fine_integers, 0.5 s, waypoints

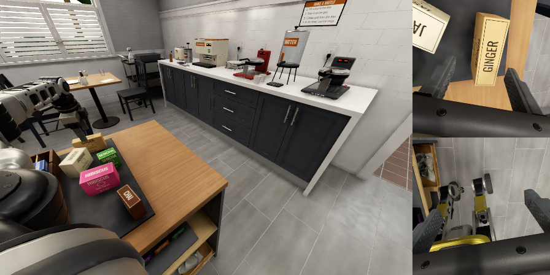R 291 -179 266, 0 0 -100, 0 -100 0, 110. L 238 789 117, 6 16 -98, 47 86 17, 66. Base. Head 35 35. Camera 112 51 470, 66 47 -58, 58 -81 0
29065,-17882,26600,-31396,8,1,11000,23793,78928,11722,7679,30121,2717,6612,0,0,0,6181,6191

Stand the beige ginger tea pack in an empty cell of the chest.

29085,-17793,26587,-31395,7,4,11000,25219,79384,11694,6070,30465,2899,6612,-20,1,6,6176,6192
